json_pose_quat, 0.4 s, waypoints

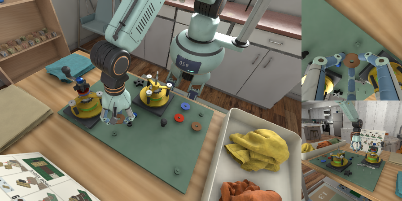R 590 -90 90, 1 0 -100, 7 -100 0, 38, tips 0 -27 146, 23 14 146, -25 14 146. Base. Camera 821 136 553, -60 -27 -75, -49 87 8
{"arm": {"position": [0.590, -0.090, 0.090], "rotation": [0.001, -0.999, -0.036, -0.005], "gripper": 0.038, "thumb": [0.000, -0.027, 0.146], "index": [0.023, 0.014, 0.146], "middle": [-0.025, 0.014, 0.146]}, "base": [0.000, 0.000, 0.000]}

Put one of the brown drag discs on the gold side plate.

{"arm": {"position": [0.453, -0.064, 0.179], "rotation": [0.001, -0.999, -0.035, -0.002], "gripper": 0.023, "thumb": [0.000, -0.016, 0.143], "index": [0.010, 0.006, 0.141], "middle": [-0.013, 0.007, 0.141]}}
